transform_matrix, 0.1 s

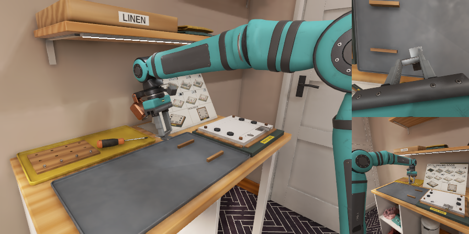R 583 335 88, -20 -24 -95, -77 63 0, 41. Base. Camera -92 430 352, 94 -18 -30, -19 -98 1
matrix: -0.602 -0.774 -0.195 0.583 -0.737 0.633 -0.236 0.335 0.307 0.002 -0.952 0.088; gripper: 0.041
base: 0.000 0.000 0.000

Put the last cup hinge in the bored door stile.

matrix: -0.834 -0.480 -0.271 0.577 -0.457 0.877 -0.146 0.263 0.308 0.002 -0.952 0.088; gripper: 0.031
